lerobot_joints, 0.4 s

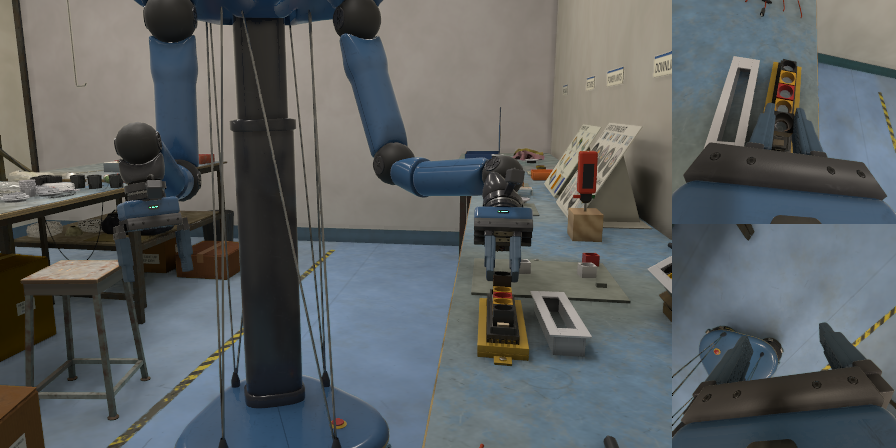R joints 10 0 115 8 -103 147, 463 -254 68, 21 9 -97, 42 -91 1, 94. L joints 20 17 79 42 -62 124, 670 292 75, 71 -37 -60, -46 -89 0, 27. Torso joints 651. Base. Camera 1495 -169 330, -96 22 -19, 23 97 -2
{"right_j1.pos": 10.0, "right_j2.pos": -0.1, "right_j3.pos": 114.8, "right_j4.pos": 7.6, "right_j5.pos": -103.3, "right_j6.pos": 147.4, "right_grip.pos": 100, "left_j1.pos": 20.2, "left_j2.pos": 16.8, "left_j3.pos": 79.2, "left_j4.pos": 42.2, "left_j5.pos": -62.0, "left_j6.pos": 123.5, "left_grip.pos": 29, "t1.pos": 650.9, "forward.pos": 0.0, "left.pos": 0.0, "turn_left.pos": 0.0}

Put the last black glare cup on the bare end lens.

{"right_j1.pos": 10.0, "right_j2.pos": -0.1, "right_j3.pos": 114.8, "right_j4.pos": 7.6, "right_j5.pos": -103.3, "right_j6.pos": 147.4, "right_grip.pos": 100, "left_j1.pos": 20.0, "left_j2.pos": 16.8, "left_j3.pos": 78.1, "left_j4.pos": 41.9, "left_j5.pos": -61.2, "left_j6.pos": 122.7, "left_grip.pos": 25, "t1.pos": 650.9, "forward.pos": 0.1, "left.pos": -0.2, "turn_left.pos": 0.0}
